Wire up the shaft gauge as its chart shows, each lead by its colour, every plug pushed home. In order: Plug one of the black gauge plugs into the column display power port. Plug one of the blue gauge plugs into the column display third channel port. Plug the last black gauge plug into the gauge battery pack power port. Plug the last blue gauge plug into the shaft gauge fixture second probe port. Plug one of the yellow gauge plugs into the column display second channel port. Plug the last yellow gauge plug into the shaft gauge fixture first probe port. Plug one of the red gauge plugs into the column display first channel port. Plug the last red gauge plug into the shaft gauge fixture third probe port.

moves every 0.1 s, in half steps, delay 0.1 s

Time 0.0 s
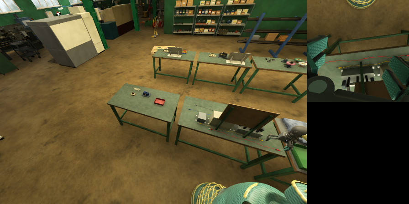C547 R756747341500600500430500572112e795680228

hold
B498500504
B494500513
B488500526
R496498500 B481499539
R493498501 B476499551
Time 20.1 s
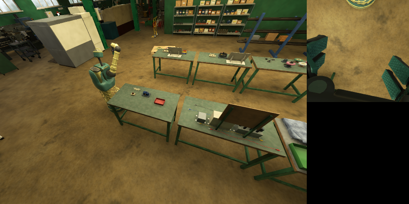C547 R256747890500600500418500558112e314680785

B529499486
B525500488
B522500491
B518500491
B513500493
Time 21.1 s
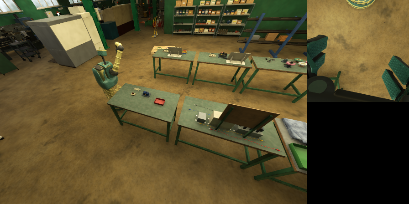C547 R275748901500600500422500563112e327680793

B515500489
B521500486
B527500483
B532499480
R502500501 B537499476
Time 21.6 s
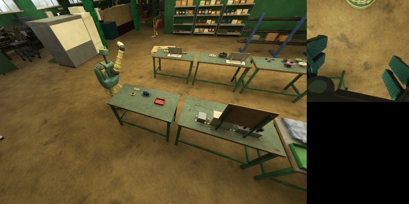C547 R289747905500600500426500568112e334680794

R503500499 B543499474
B548499470
B552499466
B556498462
B560498459
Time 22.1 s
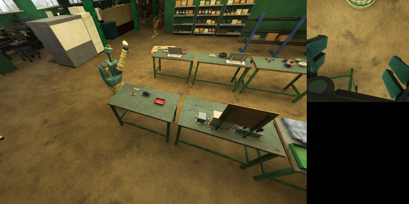C547 R321747914500600500435500576112e351680798

R503500499 B563498458
B565497456
B568497454
B570497454
B571497453
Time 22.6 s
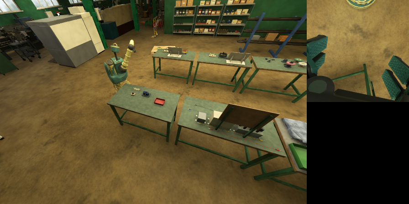C547 R367747919500600500449500586112e377680800

B572497452
B572497452
B572497452
B571496452
B570496453
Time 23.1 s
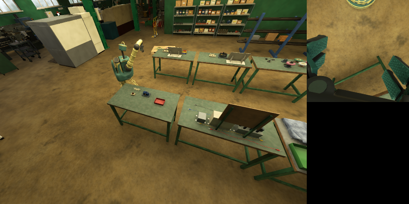C547 R419747917500600500466500594112e406680797

B569497456
B566497457
B564497457
B560497461
B557498463
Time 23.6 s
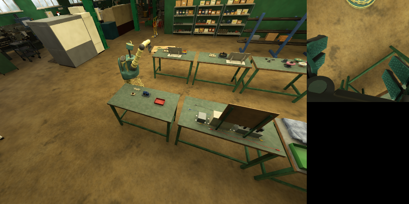C547 R466748905500600500483500598112e432680790

B553498466
B549498468
B544498472
B539499476
B534499480
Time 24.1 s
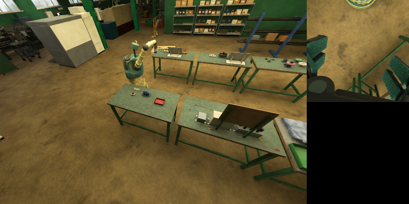C547 R498748891500600500496500600112e451680781

B529499482
R497498503 B523499487
B517499491
B511499494
B505500498
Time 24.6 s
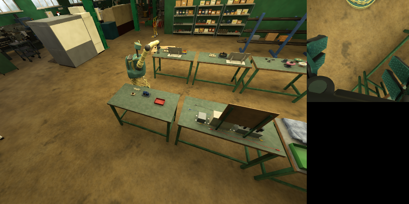C547 R513747884500600500502500600112e460680776

B503500499
B505500497
B508500497
B513499497
B517499498
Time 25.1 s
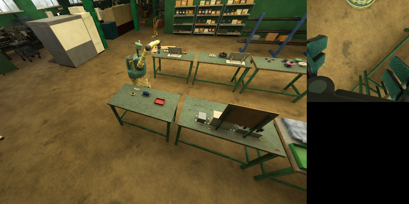C547 R517747883500600500502500600112e463680775

B521500500
B526500500
B531500499
B535500499
B538500499
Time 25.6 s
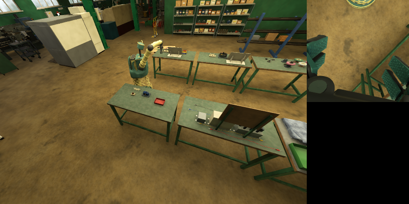C547 R531747880500600500504500600112e474680773

B542500498
B546500497
B549500496
B552500496
B555500495
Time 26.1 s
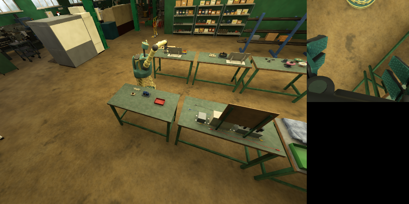C547 R557747876500600500506500600112e497680770

B558500494
B561500494
B563500493
B565500492
B568500491
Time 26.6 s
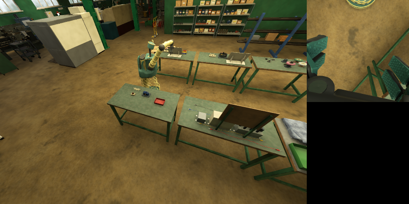C547 R590747869500600500509500600112e527680766

R500500500 B570500490
B571500490
B571500490
B572500489
B574500489
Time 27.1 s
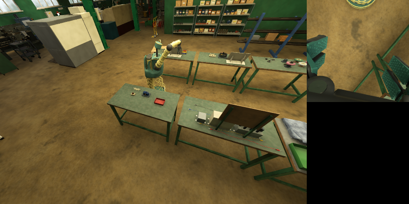C547 R630747860500600500512500599112e562680759

B575499489
B574499489
B574500491
B574500491
B574499489
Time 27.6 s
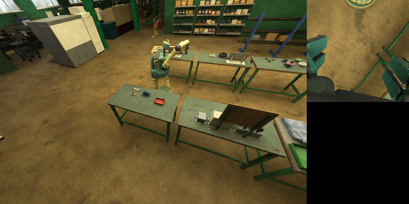C547 R670747849500600500516500599112e600680751

B572499489
B571499491
B570499491
B569499492
B567500492
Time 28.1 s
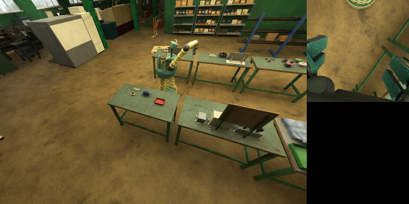C547 R710747836500600500520500598112e635680741

B564500492
B562499490
B560499491
B558500494
B555500494
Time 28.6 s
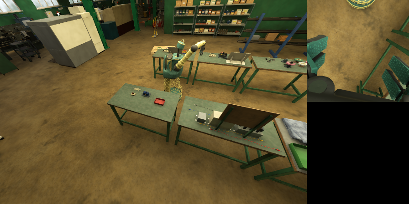C547 R744747824500600500523500597112e666680731

B551500492
B548500493
B544500494
B541500494
B537500494
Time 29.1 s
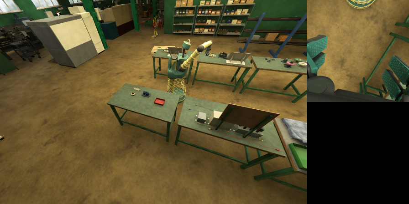C547 R770747815500600500525500597112e691680723

B533500495
B529500496
B525500496
B521500497
B517500498
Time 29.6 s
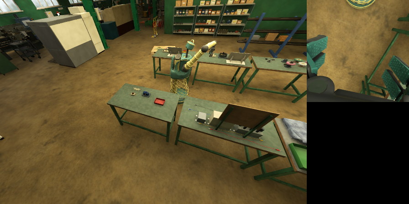C547 R786747808500600500527500596112e706680717

B512500498
B508500498
hold
hold
hold
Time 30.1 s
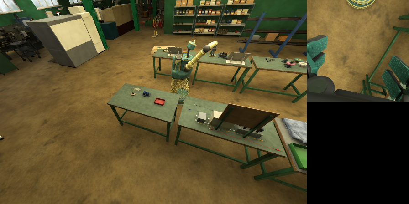C547 R790747806500600500528500596112e711680715

hold
hold
B501500500
B506500499
B512500498
